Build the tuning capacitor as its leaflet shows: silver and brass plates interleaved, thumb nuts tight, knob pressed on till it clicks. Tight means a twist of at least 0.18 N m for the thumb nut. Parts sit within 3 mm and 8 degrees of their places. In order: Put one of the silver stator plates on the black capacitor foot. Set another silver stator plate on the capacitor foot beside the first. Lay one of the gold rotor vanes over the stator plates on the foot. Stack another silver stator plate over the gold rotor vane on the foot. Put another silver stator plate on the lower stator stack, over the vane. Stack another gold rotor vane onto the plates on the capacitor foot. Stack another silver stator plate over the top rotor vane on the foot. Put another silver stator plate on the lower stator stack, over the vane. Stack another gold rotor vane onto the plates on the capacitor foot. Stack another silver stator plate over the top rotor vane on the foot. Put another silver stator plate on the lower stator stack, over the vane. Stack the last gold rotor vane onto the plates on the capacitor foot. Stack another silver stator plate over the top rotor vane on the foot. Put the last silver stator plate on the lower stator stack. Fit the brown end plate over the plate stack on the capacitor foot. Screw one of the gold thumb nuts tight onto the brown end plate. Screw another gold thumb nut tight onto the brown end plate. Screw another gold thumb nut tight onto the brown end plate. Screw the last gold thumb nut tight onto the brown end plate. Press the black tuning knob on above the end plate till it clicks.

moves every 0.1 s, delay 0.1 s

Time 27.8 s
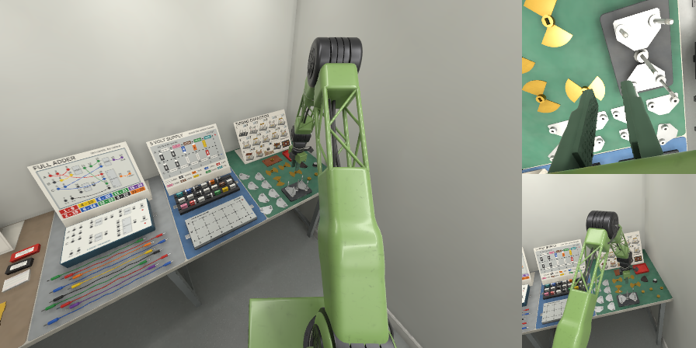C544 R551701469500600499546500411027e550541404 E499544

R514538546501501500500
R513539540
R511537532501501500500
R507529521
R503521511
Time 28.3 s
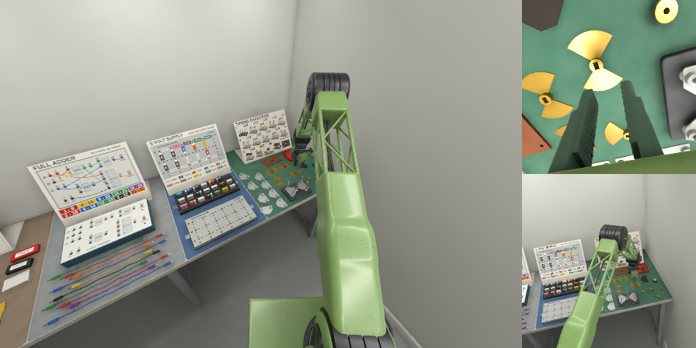C544 R558720492500600499545500411027e555567418 E499544

R501511504
hold
R500500500
hold
R500502500
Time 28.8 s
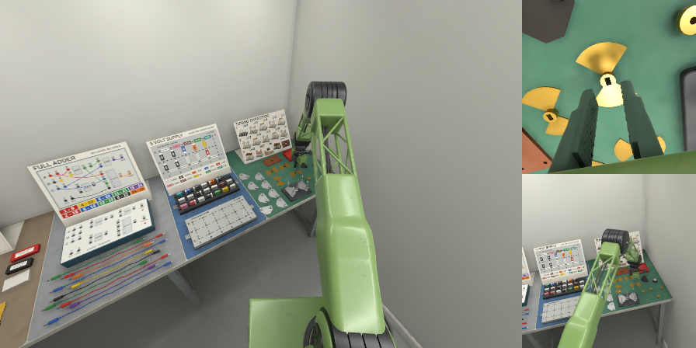C544 R559725495500600500545500411027e556573421 E499544

R500507500
R500513501500499499500
R500517501
R500516501500499500500
R500513500
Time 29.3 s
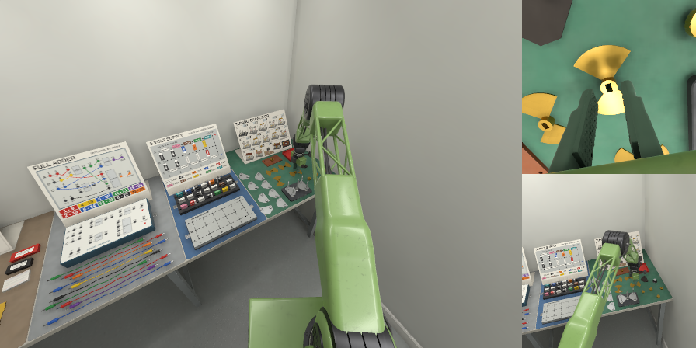C544 R559730495500600500545500411027e555577422 E499544

R500509500
R500504500
hold
R500500500500500500486
hold
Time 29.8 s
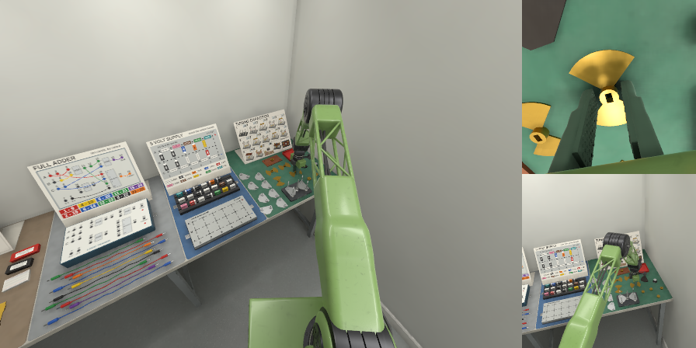C544 R559735495500600500546500411027e556580423 E499544

hold
hold
hold
R500500500500500500492
hold
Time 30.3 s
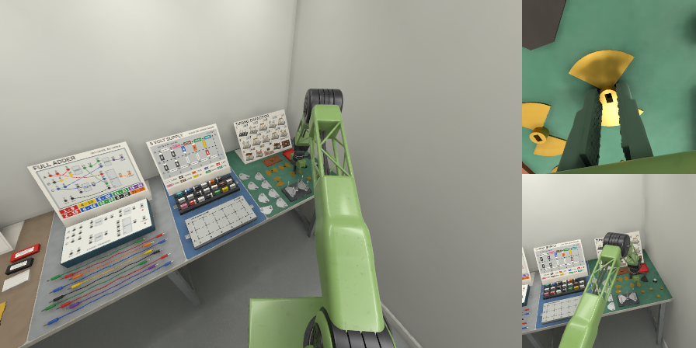C544 R559734495500600500546500411018e556580423 E499544

hold
R500491500
R500480499
R499464494500497500500
R498453486500494500500
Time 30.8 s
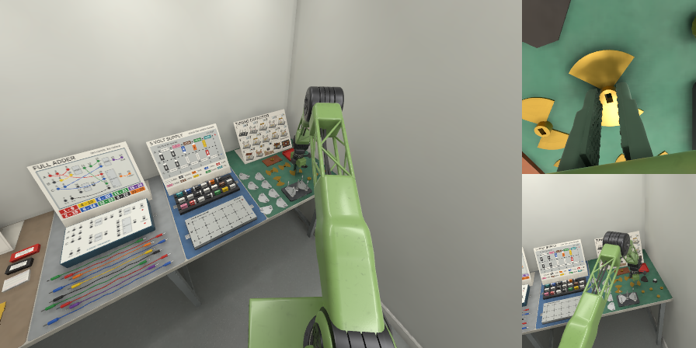C544 R559730495500600500546500411017e556577422 E499544

R497449473500489500500
R496454460500483500500
R495467449499481500500
R494479441499481500500
R494491441499483500500
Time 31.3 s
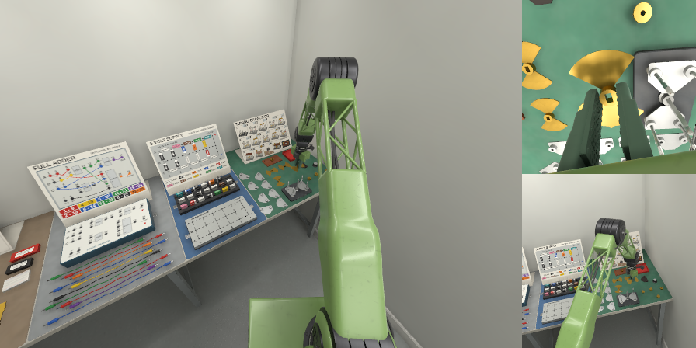C544 R557707478500600501566501425017e554550410 E499544

R494499446499486500500
R496505459499492500500
R497506474499497500500
R499505488
hold
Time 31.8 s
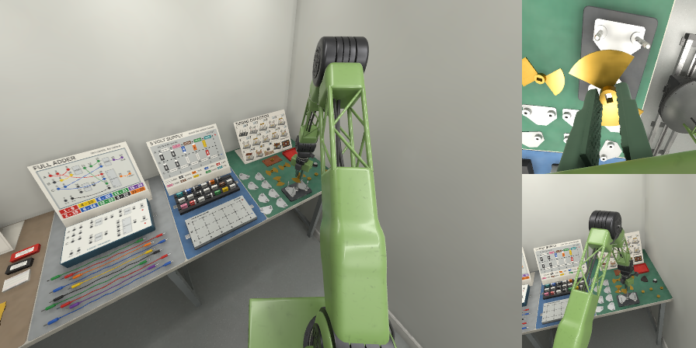C544 R555706454500600501580500439017e553539402 E499544

hold
R500500500
hold
R500503500
R500506500
R500507500
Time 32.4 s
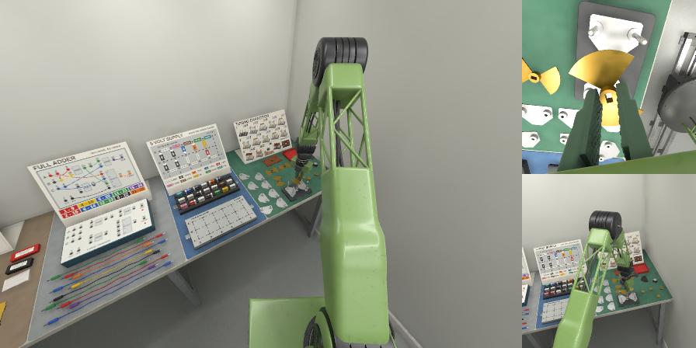C544 R555708453500600500580500440017e553539403 E499544

R500506500
R500505500
R500505500
R500505500
R500506500
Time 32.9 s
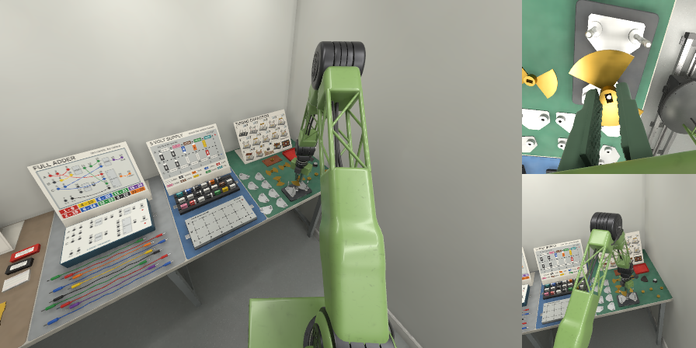C544 R555711452500600500580500440017e553542404 E499544

R500507500
R500509500
R500516500
R500523500
R500526500
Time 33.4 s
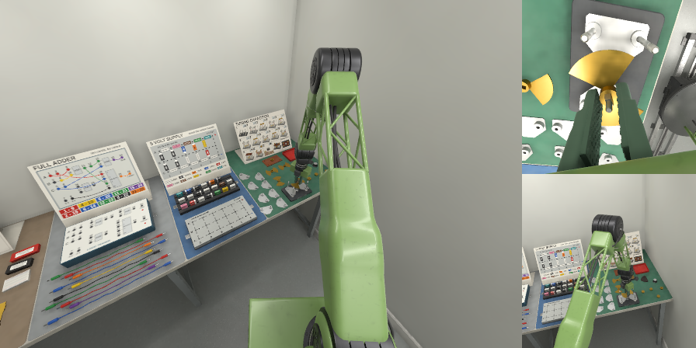C544 R555717453500600500580500440017e553546407 E499544

R500524500
R500518500
R500510500
R500504500
hold
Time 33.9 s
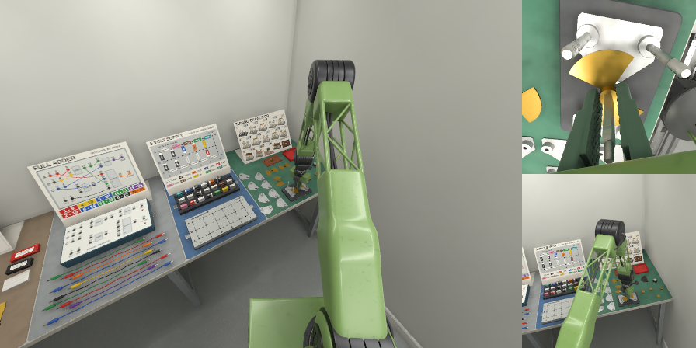C544 R555727453500600500580500440017e553555412 E499544

hold
R500500500
hold
hold
hold
R500500500500500500510
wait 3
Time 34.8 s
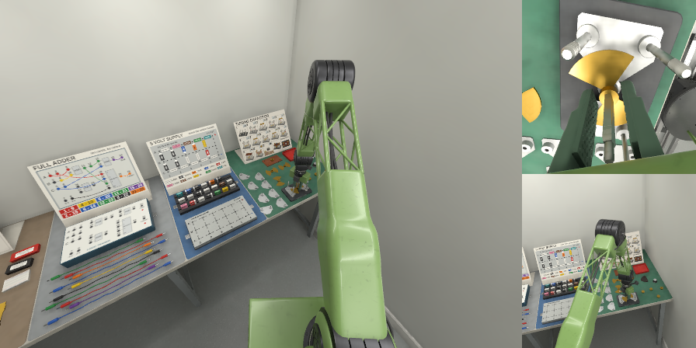C544 R555727453500600500580500440027e553555412 E499544

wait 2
R500492500
R500483500
R500471500
R500463500
R500456499
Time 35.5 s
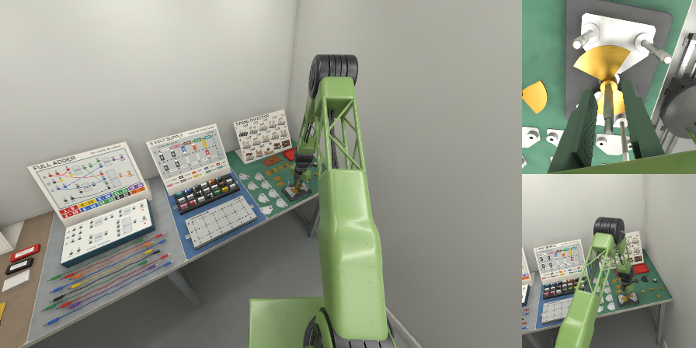C544 R555720453500600500580500440028e553549409 E499544

R497456499500500500540
R488464497500502500540
R478474494500504500540
R464490491500507500537
R452505488499510500500
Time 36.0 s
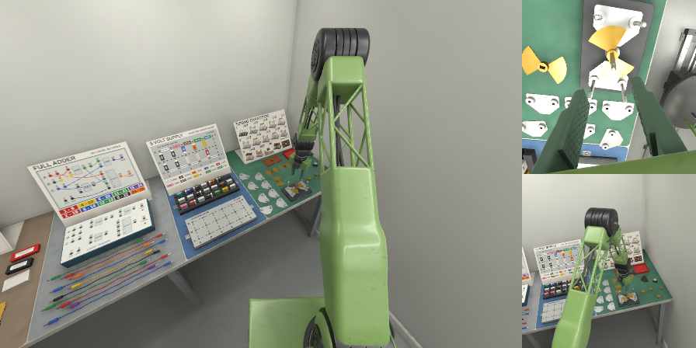C544 R550699451500600501578500437053e550533398 E499544

R446518487499512500500
R447525486500513500500
R449531485500513500500
R451533486500512500500
R455532489500510501500
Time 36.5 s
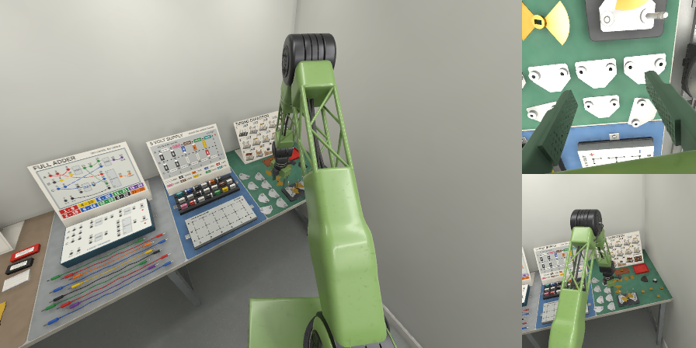C544 R523709444501600500562500422077e528538401 E499544

R461530490500507501500
R473524493
R483516495500501500500
R493507497
hold
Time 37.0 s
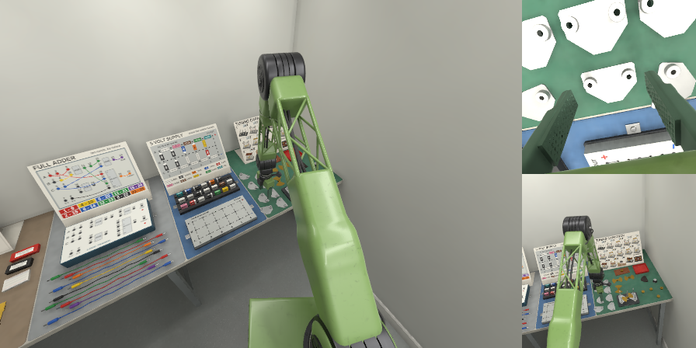C544 R506722439500600500553500415077e513549405 E499544

hold
hold
hold
R500506501500501500500
R499513501
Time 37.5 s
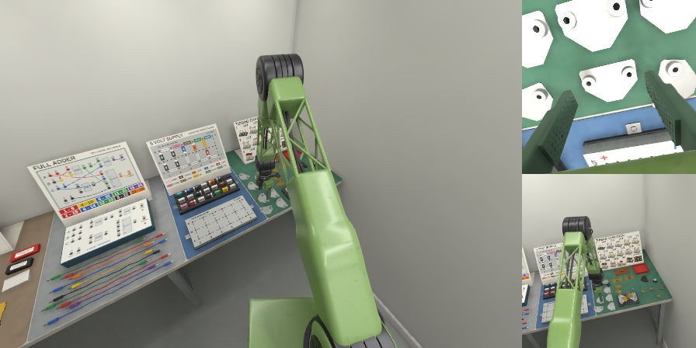C544 R504724438500600500553500415077e512550405 E499544

R499517501
R500516500
R500513499
R500509500
R500503500501501500500
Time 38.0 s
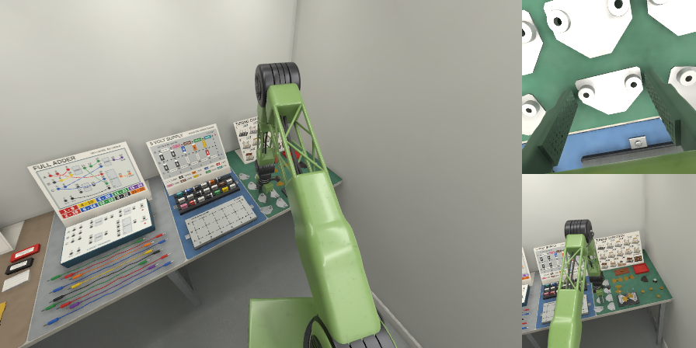C544 R504731439500600500552500415077e511556409 E499544

hold
hold
hold
R500500500500500500486
hold
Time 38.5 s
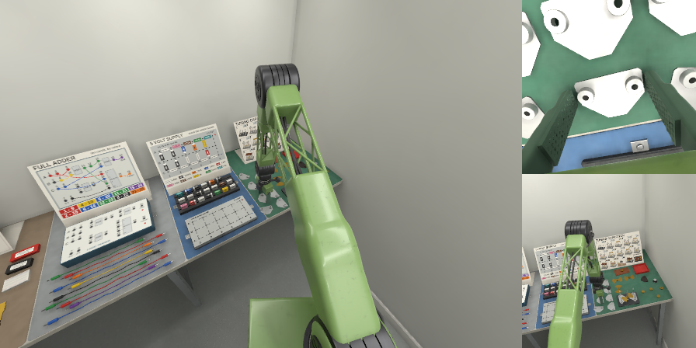C544 R504732439500600501551500414076e511557409 E499544

hold
hold
hold
hold
R500500500500500500490
hold
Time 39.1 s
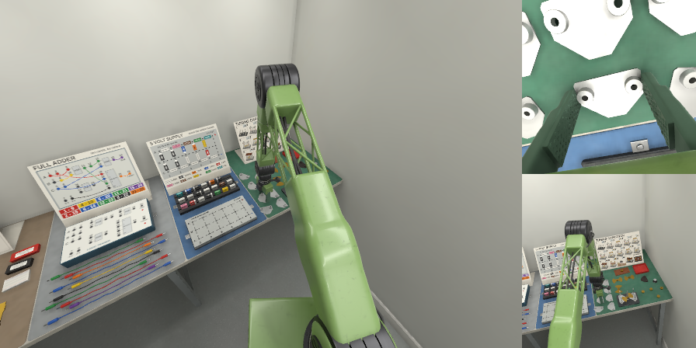C544 R504732439500600501551500414068e511557409 E499544

hold
hold
hold
R500492500
R502483500
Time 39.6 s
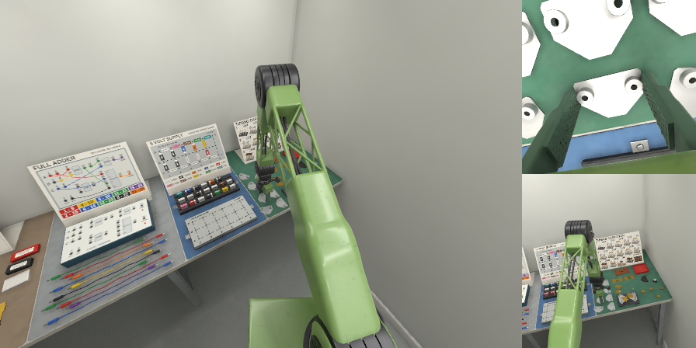C544 R504732439500600501551500414068e511557409 E499544

R508470502
R517462506
R530460509
R541463512499501500500
R548470515
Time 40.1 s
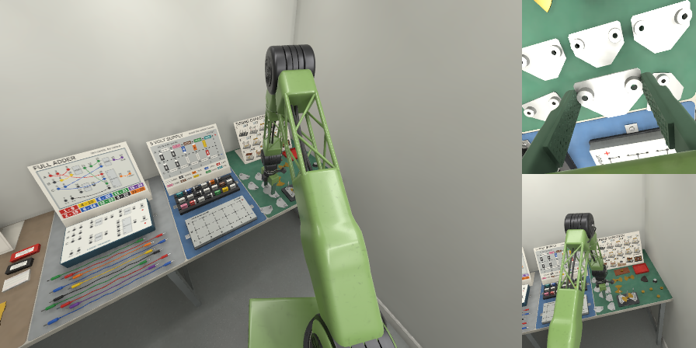C544 R514714442500600501551500414068e519544403 E499544

R551475517500501500500
R553481517500502500500
R555484517
R556489518
R556493518500501500500
